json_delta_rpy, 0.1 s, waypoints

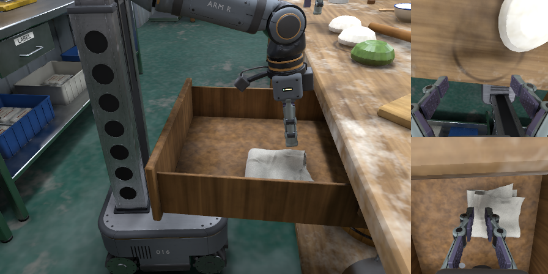R 341 -354 724, 18 -4 -98, -20 -98 0, 20. L 532 217 854, 0 0 -100, 0 -100 0, 106. Camera 164 -908 1079, 0 84 -54, 100 -1 -3

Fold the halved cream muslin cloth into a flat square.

{"right": {"position": {"x": 9.4, "y": -27.3, "z": -10.9}, "rotation": {"roll": -0.5, "pitch": -5.2, "yaw": 1.1}, "grip": 0.16}, "left": {"position": {"x": -0.3, "y": -0.8, "z": 0.5}, "rotation": {"roll": 0.0, "pitch": -0.1, "yaw": 0.0}}}
